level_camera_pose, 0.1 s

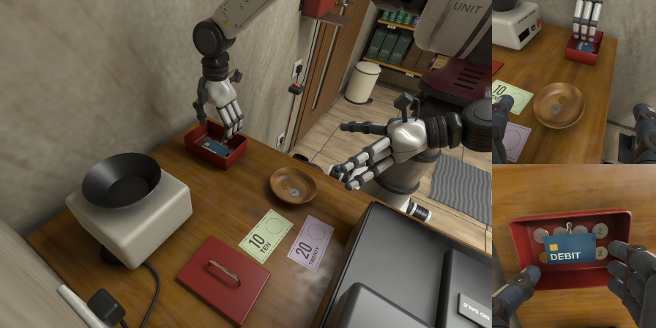R -52 428 563, -1 100 0, 84 0 -55, 74, tips 0 -47 145, 23 45 147, 0 45 147, -23 45 147. L 241 354 424, -82 50 28, 33 1 94, 126, tips 0 76 145, 23 -103 129, 0 -74 147, -23 -103 129. Camera 517, 5 71 71, 100 -7 0
R487607391499600500584500445074t500500500i500500500m500500500r500500500 L560589356418550528533501594126t500500500i500500500m500500500r500500500

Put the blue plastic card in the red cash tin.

R492596393500600500584500445074 Lm500501500
